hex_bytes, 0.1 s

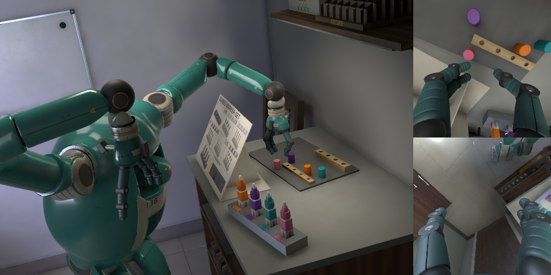R -222 486 920, 0 100 0, 38 0 93, 126, tips 0 -75 146, 12 74 147, -12 74 147. L 173 732 1594, 0 100 0, 69 0 -72, 40, tips 0 29 146, 12 -28 147, -12 -28 147. Base. Camera 832, -5 37 93, 99 14 0

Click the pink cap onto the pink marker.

80080080080080080000080080080080080080080080080083578F850809807836ADD800800800800800800800800800800800800
